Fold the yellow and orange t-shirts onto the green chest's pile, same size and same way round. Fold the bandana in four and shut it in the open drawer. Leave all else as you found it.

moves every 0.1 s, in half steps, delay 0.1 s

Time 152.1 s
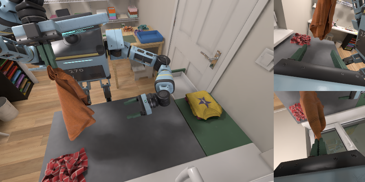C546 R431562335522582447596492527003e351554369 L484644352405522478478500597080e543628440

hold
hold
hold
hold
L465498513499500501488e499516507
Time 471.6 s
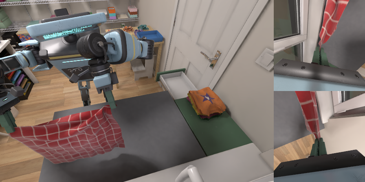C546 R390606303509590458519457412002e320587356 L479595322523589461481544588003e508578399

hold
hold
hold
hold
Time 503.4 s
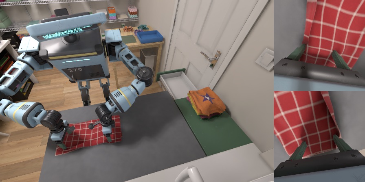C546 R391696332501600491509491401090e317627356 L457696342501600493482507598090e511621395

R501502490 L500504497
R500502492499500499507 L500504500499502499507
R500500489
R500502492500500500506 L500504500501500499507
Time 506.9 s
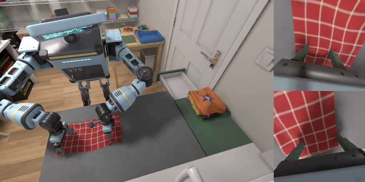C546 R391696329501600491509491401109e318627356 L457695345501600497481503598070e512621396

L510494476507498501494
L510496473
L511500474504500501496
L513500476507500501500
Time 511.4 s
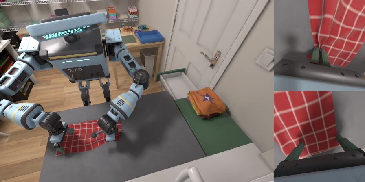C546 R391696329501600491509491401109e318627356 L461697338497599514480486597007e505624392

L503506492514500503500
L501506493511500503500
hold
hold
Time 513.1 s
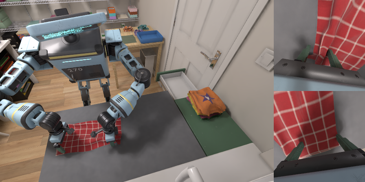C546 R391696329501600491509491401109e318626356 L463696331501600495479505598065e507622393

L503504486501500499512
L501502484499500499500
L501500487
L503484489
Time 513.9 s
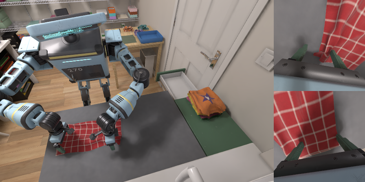C546 R391696329501600491509491401109e318626356 L464691327502600495476505597078e506620391

L508474494500468500496
L510480493500466500500e500484497
L510486493500470500500
L507492496500482500500
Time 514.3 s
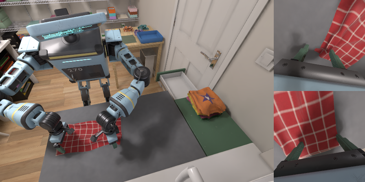C546 R391696329501600491509491401109e318626356 L466685326502600495454505589070e506617391

hold
hold
hold
L503502500500484500500
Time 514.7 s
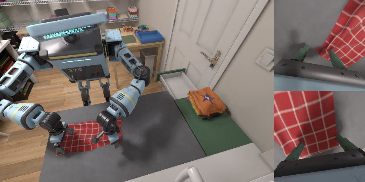C546 R391696329501600491509491401109e318627356 L467684326503600495447505585070e507616391

L506502500501468501496
L507502499503462503500
L507500499503462503500
L506500500503464503500
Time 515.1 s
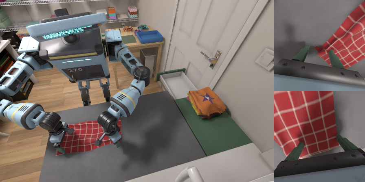C546 R391696329501600491509491401109e318627356 L468684326502600497430504571066e507617391

L506502500503464503497
L506502500503462503500
L506502500501462501500e501498501
L508502500501464501500
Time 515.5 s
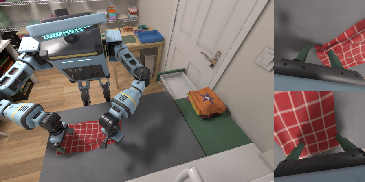C546 R391696329501600491509491401109e318627356 L469685326501600500413501549063e507618392

L508504500501464501496
L507506501501462501500
L507508501500462500500
L507510501500464500500
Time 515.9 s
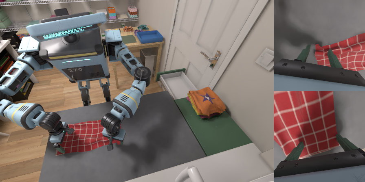C546 R391696329501600491509491401109e318626356 L471685326500600500403500523059e507618392

L507510501500464500497
L508510500500462500500e504500504
L508510500500464500500e504498504
L506508500500478500500
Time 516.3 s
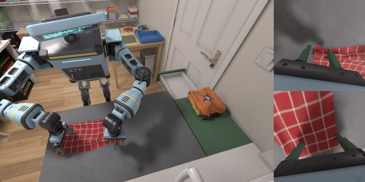C546 R391696329501600491509491401109e318626356 L472688326500600500400500495056e508619393

hold
hold
hold
L497510503500496500497
L497522506500490500496
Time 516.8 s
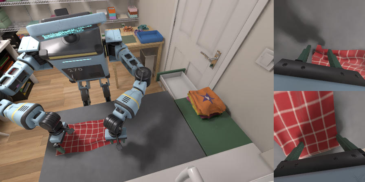C546 R391696329501600491509491401109e318626356 L473689326500600500401500489056e508620393

L497528506500488500500
L499526504499486501500
L499526504499486501500
L499524504500488500500
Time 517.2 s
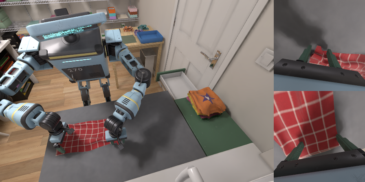C546 R391696329501600491509491401109e318626356 L472694328500600500402500479052e508622393

L497516503
L499506501500498500497
L500500500500500500497
hold
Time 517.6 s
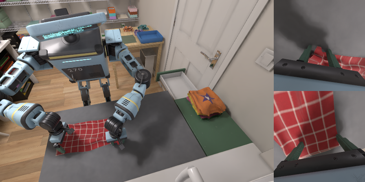C546 R391696329501600491509491401109e318626356 L472697328500600500403500475049e508624394

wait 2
L500502500
hold
L500504500
L500504500
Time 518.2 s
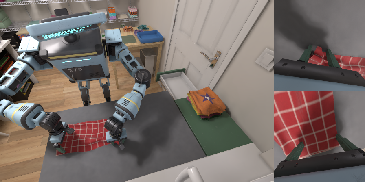C546 R391696329501600491509491401109e318626356 L472697328500600500403500475049e508624394

L500504500500500500493
hold
hold
hold
L501504499500500500491
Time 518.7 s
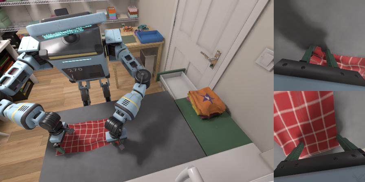C546 R391696329501600491509491401109e318626356 L472697328500600500403500475042e508624394

hold
hold
hold
L503504500500500497490
L503504500500500497490
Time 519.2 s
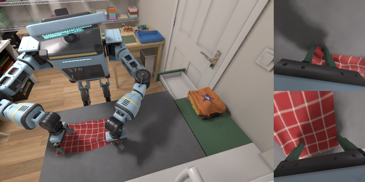C546 R391696329501600491509491401109e318626356 L472697328500600499403500475023e508624394

hold
hold
L501502501500500500490
L501504501500500500490
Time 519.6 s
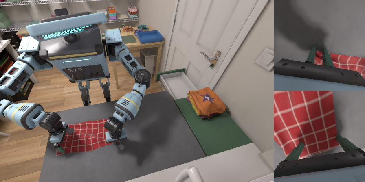C546 R391696329501600491509491401109e318626356 L471697328500600499403500475016e508624394

L503504500501500499503
hold
L500504500500500500492
hold
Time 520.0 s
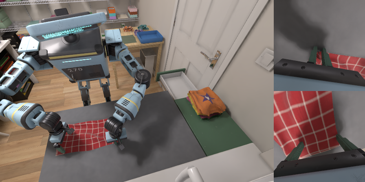C546 R391696329501600491509491401109e318626356 L472697328500600500403500475017e508624394

hold
L500502500
hold
hold
L501504501
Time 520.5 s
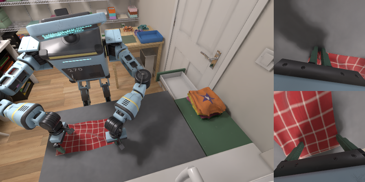C546 R391696329501600491509491401109e318626356 L472697328500600499403500475008e508624394

hold
L503504500501500499495
hold
hold
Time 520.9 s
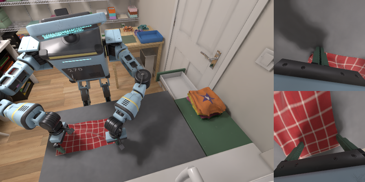C546 R391696329501600491509491401109e318626356 L472697328500600500403500475002e508625394

hold
L503502500
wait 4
L500482503
L499460507500498500500
L494446509
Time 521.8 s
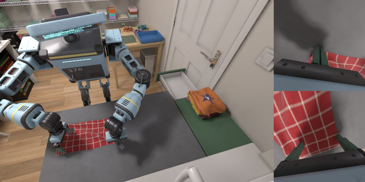C546 R391696329501600491509491401109e318626356 L472695329500600500403500475002e509623394

L493448513
L493450516
L493452518
L493454521
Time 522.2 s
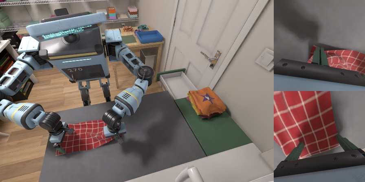C546 R391696329501600491509491401109e318626356 L470683332500600500403500474002e512618396

L492454523e516474510
L489456526e514472508
L487458527
L487462530
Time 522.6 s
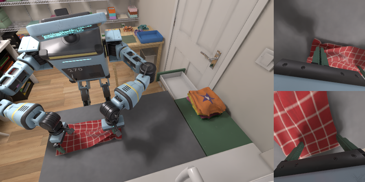C546 R391696329501600491509491401109e318626356 L469674336500600499403500474002e515614397

L486460531
L486462534
L483464537
L483470537
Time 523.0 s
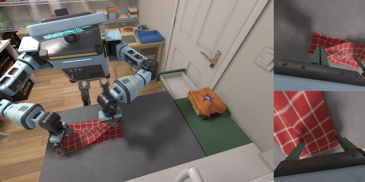C546 R391696329501600491509491401109e318627356 L465665344500600499403500474002e518609400

L482470535
L479472538
L479474541
L480480543e507486507
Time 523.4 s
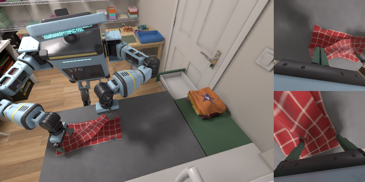C546 R391696329501600491509491401109e318627356 L461659351500600499403500474002e520607401

L478482543e506486506
L475484543e503488503
L473486544e501492501
L473486544e500492500
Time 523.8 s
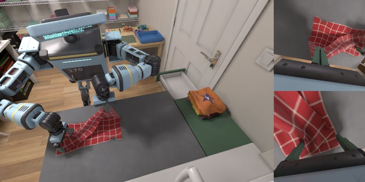C546 R391696329501600491509491401109e318627355 L456655361500600499403500474002e521604402

L473488544e494490497
L473488544
L476490544
R500502500 L485498547
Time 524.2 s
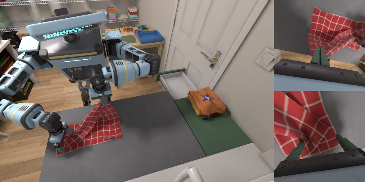C546 R391696329501600491509490401109e318626356 L451652369500600499403500474002e520602402

L492504545
L500522537
L504536524
L504526513
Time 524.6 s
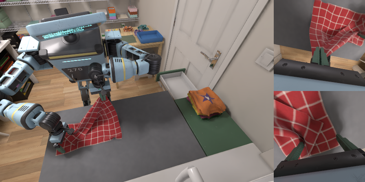C546 R391696329501600491509491401109e318626356 L448654379500600499403500474002e521603403

hold
L500500500
hold
hold
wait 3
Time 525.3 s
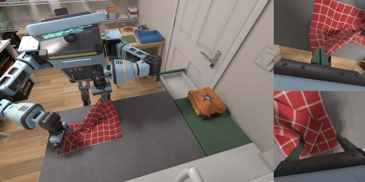C546 R391696329501600491509491401109e318626356 L449657380500600499403500474002e522605404

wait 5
L511516494503500500500
L521530487
L525532480
L524528476
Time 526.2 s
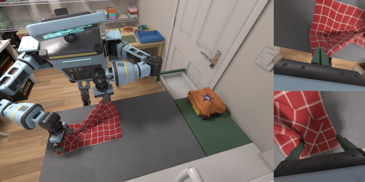C546 R391696329501600491509491401109e318626356 L452661378500600501403500474002e523607405

L522524469
L520520463e501502501
L515516459
R500502500500500500500 L513514459
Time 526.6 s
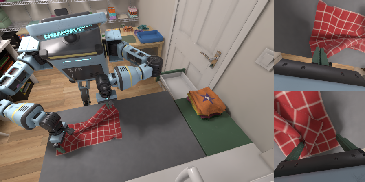C546 R391696329501600491509491401109e318626356 L456666371500600501403500474002e525610406

L513514459
L514516460
L515518462
L515520462
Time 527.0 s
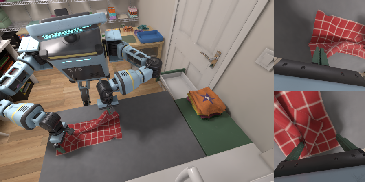C546 R391696329501600491509491401109e318626356 L459669363500600501403500474002e523611405

L514522463
L515524465
L517524466
L517524466
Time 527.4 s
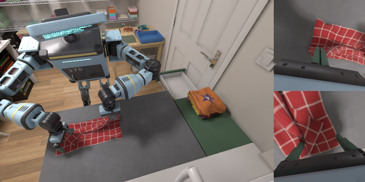C546 R391696329501600491509491401109e318626356 L463674355500600501403500474002e522614404

L514526466
L514528466e491506492
L514530469
L514530472
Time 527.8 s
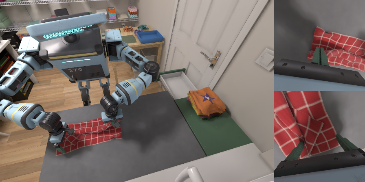C546 R391696329501600491509491401109e318626356 L466680348500600501403500474002e520616402

L514534474
L513536473
L511538474
L511534480
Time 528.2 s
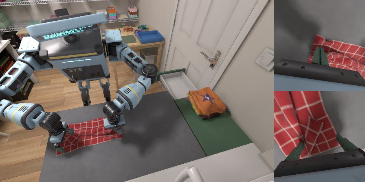C546 R391696329501600491509491401109e318627356 L469688342500600501403500474002e517620400

L506522489
hold
hold
hold
R503484500501502501495
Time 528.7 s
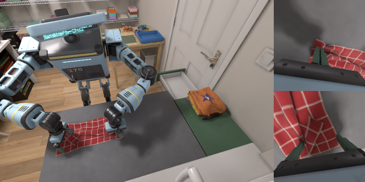C546 R391696329501600491509491401109e318627356 L470691340500600501403500474002e516622399

R504468499504506501484
R508462497503514500500
R513472499506520500488
R517482500506524500500
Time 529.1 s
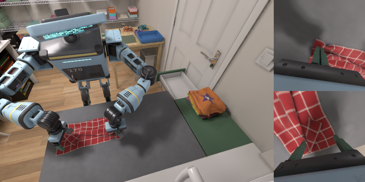C546 R392691328500600493503493400093e319624355 L470691340500600501403500474002e516622399

R520488500507528499489
R523492500504530499500
R523494503504530499490
R521498501504530499500
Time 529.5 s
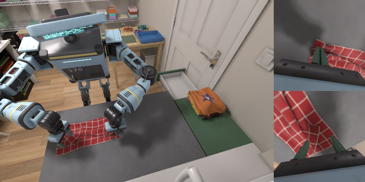C546 R396688328500600497484497401070e323624354 L470691340500600501403500474002e516622399

R520500500504530499492
R518504501503530500500
R517508503500530500492
R517512503500532500500
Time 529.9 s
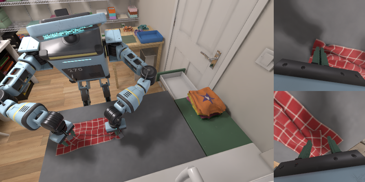C546 R401688329500600500459500409046e329626353 L470691340500600501403500474002e516622399

R516512501500530500500
R510508501500518500500
hold
R500500500
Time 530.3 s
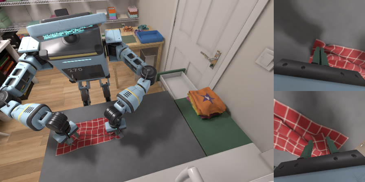C546 R404690329500600500444500417044e331627353 L470691340500600501403500474002e516622399

hold
R500502500
R501514501
R503526503
R503532503501500499500
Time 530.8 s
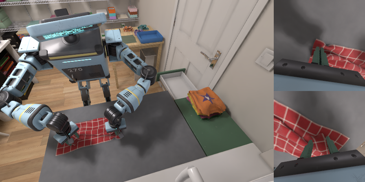C546 R404692329500600500444500417044e331628353 L470691340500600501403500474002e516622399

R503530503
R501520501
hold
hold
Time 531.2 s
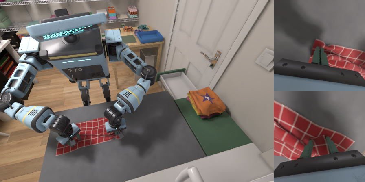C546 R404697330500600500444500417044e332631354 L470691340500600501403500474002e516622399

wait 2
R500502500
R500504500
R500506500
R500504500
R500506500
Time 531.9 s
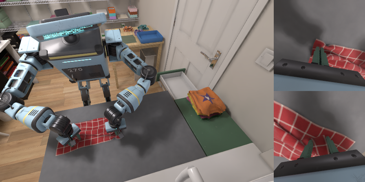C546 R404698330500600500444500417044e332631354 L470691340500600501403500474002e516622399

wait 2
R500504503500500500493
R501504504
R501504504500500500495
R501504507
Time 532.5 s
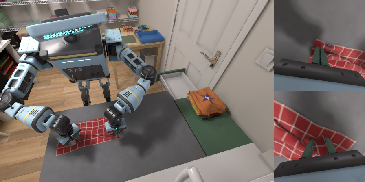C546 R405698330501600500444500417033e332631354 L470691340500600501403500474002e516622399

R501504507500500500495
R504504507
R503504506501500501495
R504504507
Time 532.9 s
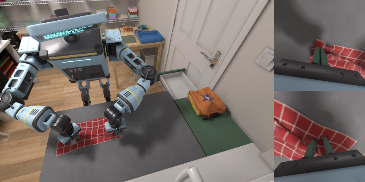C546 R405698331501600500444500417023e332631354 L470691340500600501403500474002e516622399

R504504507501500499495
R504502507
R503502506500500500494
R504504507
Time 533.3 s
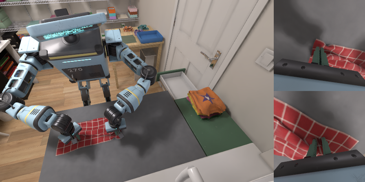C546 R406698332501600501444501417018e332631354 L470691340500600501403500474002e516622399

R504504507501500499497
R504504507
R503502506501500499497
R504502507
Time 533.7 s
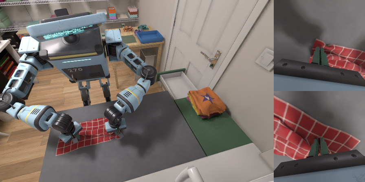C546 R406698333501600501444501417009e332632354 L470691340500600501403500474002e516622399

R504504507503500500495
hold
hold
hold
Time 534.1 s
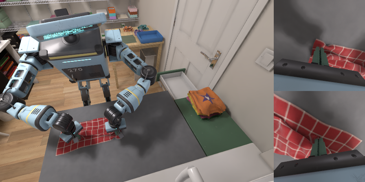C546 R407698334501600502444502417002e333632354 L470691340500600501403500474002e516622399

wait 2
R494482503500506500500 L499484504499502501500
R487462501499514501500 L499468510
R482450499497520503500 L497460514499504499500
R477452503499520501500 L494460520e511472506
